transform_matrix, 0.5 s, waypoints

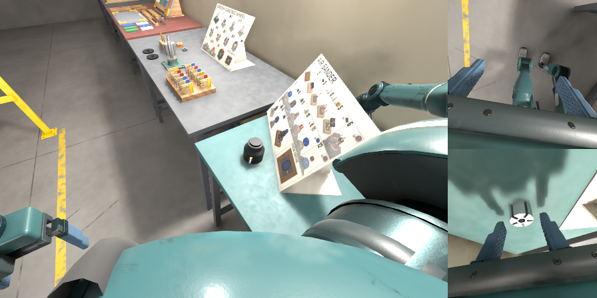R 386 -757 34, 45 -17 -88, 34 94 0, 52. L 318 200 154, -1 0 -100, 0 -100 0, 110. Base. Head -30 48. Camera 98 -40 527, 58 -33 -74, -50 -87 0
right matrix: -0.822 0.343 0.454 0.386 0.300 0.939 -0.166 -0.757 -0.483 0.000 -0.876 0.034; gripper: 0.052
left matrix: 1.000 0.001 -0.008 0.318 0.001 -1.000 0.002 0.200 -0.008 -0.002 -1.000 0.154; gripper: 0.110
base: 0.000 0.000 0.000
head: -0.524 0.838

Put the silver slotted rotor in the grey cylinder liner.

right matrix: -0.822 0.344 0.454 0.386 0.300 0.939 -0.167 -0.757 -0.483 -0.001 -0.875 0.031; gripper: 0.012
